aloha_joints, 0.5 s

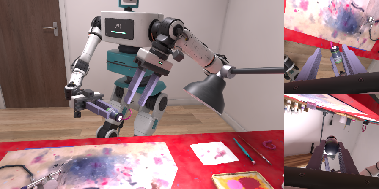R joints 39 -5 -54 58 -61 39 -98, 480 275 115, 7 100 -2, -99 6 -10, 32. L joints 26 65 -3 112 82 -97 102, 456 366 185, 33 -25 -91, 90 -19 38, 56. Torso joints 307. Camera 931 732 454, -75 -54 -38, -60 80 5
[0.452, 1.133, -0.047, 1.953, 1.423, -1.688, 1.785, 0.44, 0.684, -0.094, -0.941, 1.019, -1.073, 0.678, -1.707, 0.25, 0.307]

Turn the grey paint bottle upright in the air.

[0.428, 1.120, -0.054, 1.959, 1.394, -1.658, 1.781, 0.19, 0.683, -0.095, -0.941, 1.020, -1.073, 0.676, -1.707, 0.18, 0.307]
